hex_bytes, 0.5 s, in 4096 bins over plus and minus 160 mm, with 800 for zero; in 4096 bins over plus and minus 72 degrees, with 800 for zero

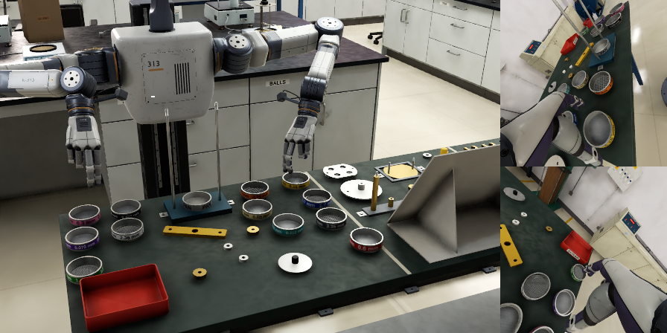R -393 613 1248, -8 100 -3, 33 0 -94, 95, tips 15 -8 124, 24 102 126, 6 103 125, -10 40 66, -21 39 60. L 131 723 1533, 7 100 -5, 52 0 86, 96, tips 15 9 124, 23 -102 125, 6 -102 125, -10 -40 66, -21 -39 60. Base. Camera 800, 0 43 90, 100 1 0

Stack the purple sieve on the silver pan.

65D8A5CF780480280502780080080080080080080080080080080080080080080080080080080080080001E800800800800800800800800800800800800800800800800800800
